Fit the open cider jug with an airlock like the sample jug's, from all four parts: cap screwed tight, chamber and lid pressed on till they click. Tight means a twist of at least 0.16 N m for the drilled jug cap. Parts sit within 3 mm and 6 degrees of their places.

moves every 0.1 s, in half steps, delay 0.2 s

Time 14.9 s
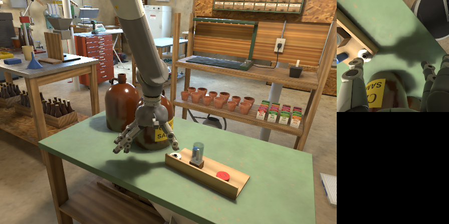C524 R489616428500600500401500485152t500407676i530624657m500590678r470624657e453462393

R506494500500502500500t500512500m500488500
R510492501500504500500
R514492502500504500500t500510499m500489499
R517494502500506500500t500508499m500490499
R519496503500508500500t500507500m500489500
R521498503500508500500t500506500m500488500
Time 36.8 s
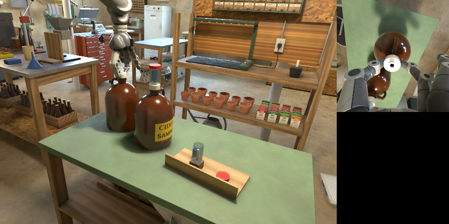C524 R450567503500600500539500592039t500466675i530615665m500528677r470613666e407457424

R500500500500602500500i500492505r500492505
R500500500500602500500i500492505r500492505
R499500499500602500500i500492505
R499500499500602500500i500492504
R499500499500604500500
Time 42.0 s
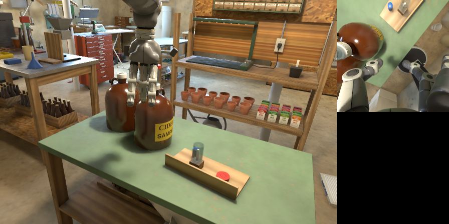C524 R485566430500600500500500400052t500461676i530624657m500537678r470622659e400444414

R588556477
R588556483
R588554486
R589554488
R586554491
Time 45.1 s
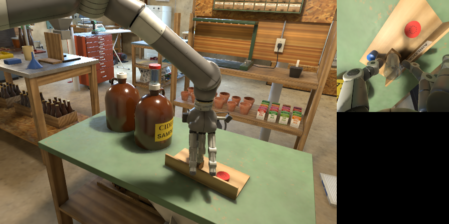C524 R531615421500600500500500400045t500464676i530624657m500533678r470622660e449491416

Rt500514495i500493506m500478491r500499501
Rt500522491m500465485r500495504
Rt500523491i500492506m500466485r500493506
R500498500i500492506m500466486r500492506
Rt500522492i500492506r500493505
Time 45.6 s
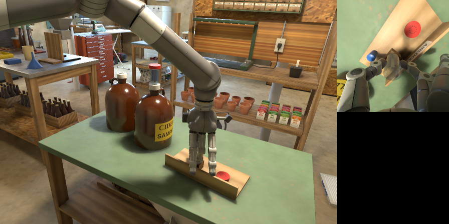C524 R531615421500600500500500400032t500471675i530619661m500526677r470619662e449491416

R500494500i500492505r500495504
R500482500i500492505
R500468500i500492505
R497458500i500492505r500499500
R493452502499498501500i500492504
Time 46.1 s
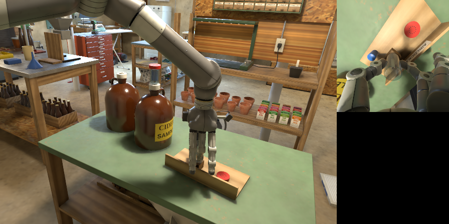C524 R531613421500600500500500400032t500471675i530608670m500526677r470608670e448490416

R478444504r500498501
R461436508500496500500i500496502r500495503e455444514
R444428511500494500500i500496502r500494503
R433426515499494501500
R430428515499494501500
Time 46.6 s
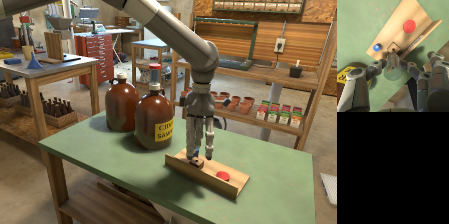C524 R527599421500600500502500400032t500471675i530598675m500526677r470606671e442478417

R424430515499494501500r500496502
R422432518499492501500r500495502
R419436521499490501500
R419440527499490501500
R419442530497492503500r500498501
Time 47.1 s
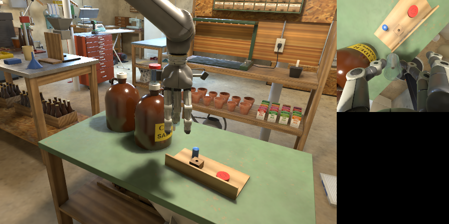C524 R506579426501600500508500400032t500471675i530595676m500526677r470598675e422458418

R420444535497492503500
R419448542499490501500
R423454552499490501500
R425458562499490501500
R433464571499490501500
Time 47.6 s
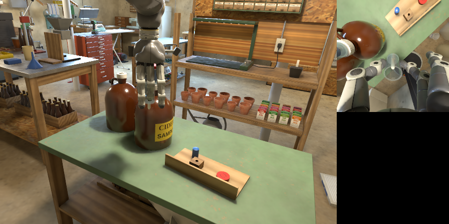C524 R484563434501600500517500401032t500471675i530595677m500526677r470595676e401443413

R440468578499490501500
R448472585499490501500
R452476589500490503500
R459478593501490501500
R465478595501492501500e484528529
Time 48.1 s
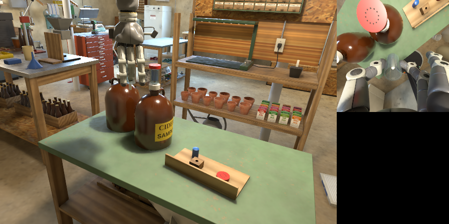C524 R466553454501600499526499403032t500471675i530595677m500526677r470594676e388440412

R467482597500492500500
R468484598500492500500
R472486596501492501500
R479490592501494501500
R481498580501496501500
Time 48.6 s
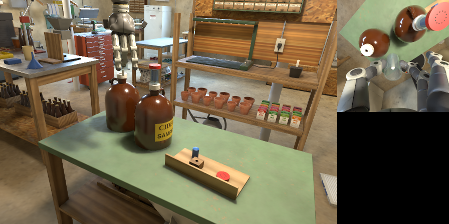C524 R455547481500600499534499406032t500471675i530595677m500526677r470594676e384448420

R483504566503496500500
R489510544
R496514526
R499510510
R501504501
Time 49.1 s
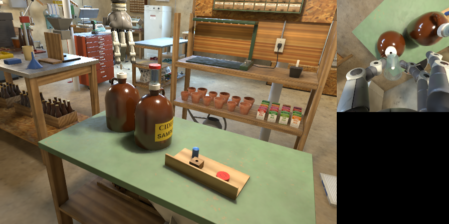C524 R450547501500600499538499407032t500471675i530595677m500526677r470594676e387459428

hold
hold
hold
R501508499
R501518499
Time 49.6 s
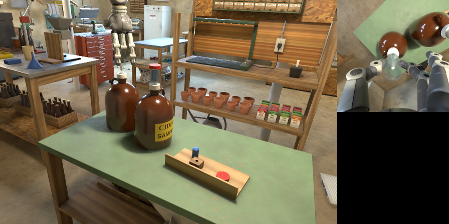C524 R450549503500600500538500407032t500471675i530595677m500526677r470594676e387460429

R501522499
R501522499
R501522499
R500522500
R500522500
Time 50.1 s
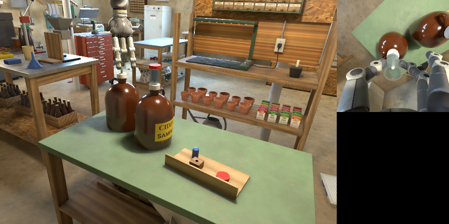C524 R450553503500600500538500407032t500471675i530595677m500526677r470594676e387461429

R500522500
R500518500
R500522500
R500522500
hold
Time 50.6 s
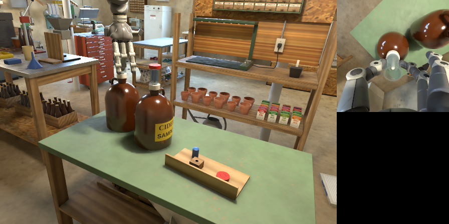C524 R450557503500600500538500407032t500472675i530595677m500527677r470594676e387463431

R501512501
R501504501
R501498501
R501492501
R503492500
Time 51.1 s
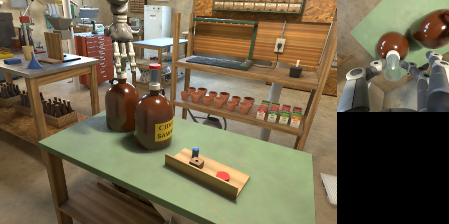C524 R450557503500600500538500407032t500472675i530595677m500527677r470594676e387463430

R503492500
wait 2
Rt500511497m500482494
Rt500501500m500499500
Rt500499500m500501500
R500494500t500498500m500502500
Rt500497499m500503499
